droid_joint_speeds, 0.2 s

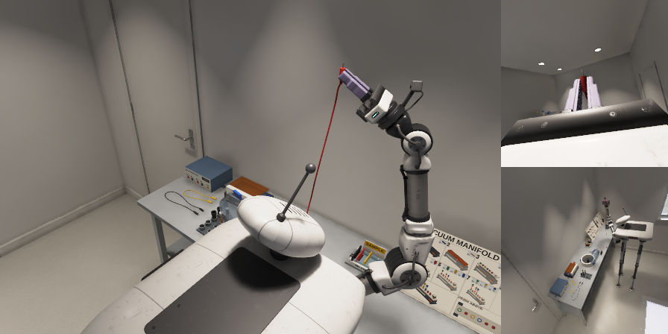R joints 53 117 -12 74 -13 41 -10, 422 11 949, -20 80 57, 97 24 0, 11. Torso joints 672. Base. Camera -321 -324 1177, 65 55 -52, 65 -76 -1

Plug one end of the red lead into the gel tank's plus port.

[0.03, 0.00, 0.02, 0.07, 0.01, -0.07, 0.04, 1.00, 0.000, 0.000, 0.000, 0.00]
